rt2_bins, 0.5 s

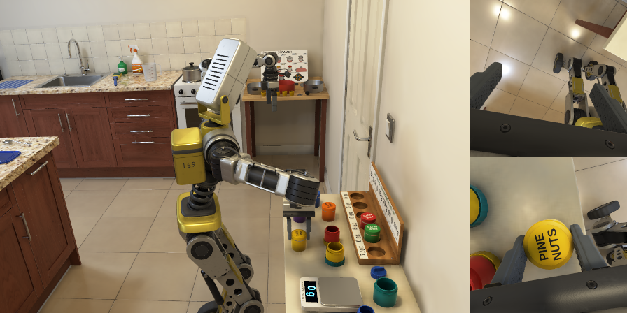R 290 -255 51, -8 -33 -94, -98 22 0, 52. L 333 362 351, 0 0 -100, 0 -100 0, 110. Base. Camera -52 -1447 920, 10 91 -41, 99 -14 -6

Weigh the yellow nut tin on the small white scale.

0 133 97 151 127 127 135 157 128 128 128 128 128 128 0 128 128 128
